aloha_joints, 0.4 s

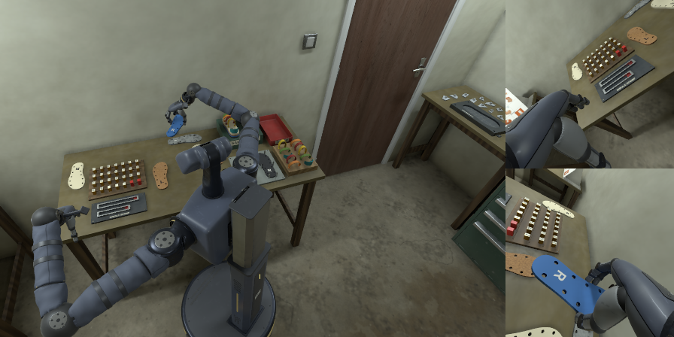R joints 96 63 -76 83 94 -72 -6, 606 -364 187, 1 0 -100, 89 45 1, 57, tips 15 11 124, 23 81 125, 6 84 125, -10 42 58, -22 41 52. L joints 94 83 -74 116 100 -71 -1, 460 330 167, 0 0 -100, -82 57 0, 96, tips 15 12 123, 21 -106 124, 4 -106 125, -13 -107 122, -28 -104 102. Torso joints 588. Base. Camera -431 516 1143, 38 -61 -70, -83 -56 4
[1.647, 1.452, -1.294, 2.018, 1.745, -1.237, -0.016, 1.00, 0.015, 0.012, 0.123, 0.021, -0.106, 0.124, 0.004, -0.106, 0.125, -0.013, -0.107, 0.122, -0.028, -0.104, 0.102, 1.674, 1.094, -1.323, 1.448, 1.642, -1.261, -0.102, 0.59, 0.015, 0.011, 0.124, 0.023, 0.081, 0.125, 0.006, 0.084, 0.125, -0.010, 0.042, 0.058, -0.022, 0.041, 0.052, 0.588, 0.000, 0.000, 0.000]

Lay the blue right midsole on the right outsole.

[1.648, 1.450, -1.292, 2.019, 1.744, -1.240, -0.013, 1.00, 0.015, 0.012, 0.123, 0.021, -0.106, 0.124, 0.004, -0.106, 0.125, -0.013, -0.107, 0.122, -0.028, -0.104, 0.102, 1.674, 1.097, -1.321, 1.449, 1.643, -1.261, -0.104, 0.44, 0.014, 0.018, 0.124, 0.023, 0.077, 0.125, 0.006, 0.080, 0.125, -0.011, 0.042, 0.058, -0.021, 0.040, 0.053, 0.588, 0.000, 0.000, -0.223]
